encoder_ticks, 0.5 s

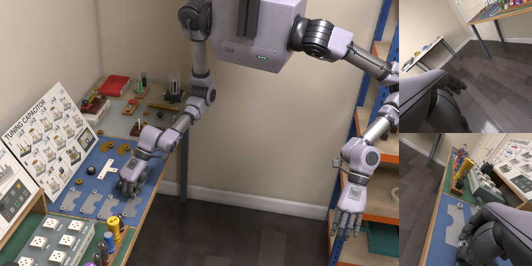R joints -12 -4 97 -13 -45 14, 418 -267 16, 6 -1 -100, 98 -18 6, 9, tips 15 35 124, 21 59 125, 5 60 125, -11 40 60, -27 38 55. L joints -46 62 117 12 -31 51, 328 449 126, 0 0 -100, -100 0 0, 96, tips 15 12 123, 26 -105 124, 5 -106 125, -16 -106 122, -40 -102 103. Torso joints 555. Base. Camera 1492 469 1158, -76 -34 -56, -43 90 4
1906,2002,3152,1901,1540,2205,9,15,35,124,21,59,125,5,60,125,-11,40,60,-27,38,55,1528,2752,3384,2189,1691,2629,96,15,12,123,26,-105,124,5,-106,125,-16,-106,122,-40,-102,103,555,0,0,2048

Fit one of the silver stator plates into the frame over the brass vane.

1890,2001,3283,1928,1430,2182,0,16,45,122,21,55,124,5,54,123,-12,42,56,-27,39,51,1527,2751,3384,2188,1691,2629,96,15,12,123,26,-105,124,5,-106,125,-16,-106,122,-40,-102,103,555,0,0,2048
